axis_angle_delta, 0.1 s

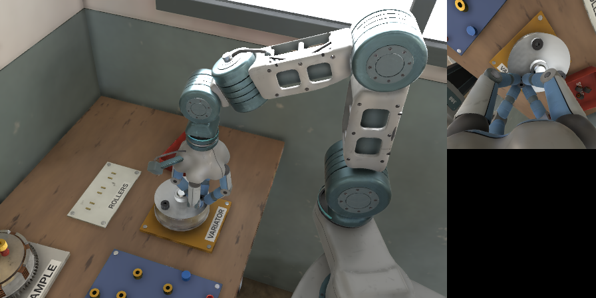R 430 -26 89, 0 0 -100, 30 -96 0, 12, tips 0 -15 156, 15 0 156, 0 16 156, -16 0 156. Camera 130 449 764, 34 -64 -69, -86 -52 5

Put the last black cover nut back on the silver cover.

position: -0.1 0.0 -0.1; rotation: 0.00 0.00 -1.00 27.5; gripper: 0.0; thumb: 0.0 1.2 -0.6; index: -1.9 0.0 -1.0; middle: 0.0 -1.9 -1.1; ring: 1.8 0.0 -1.0
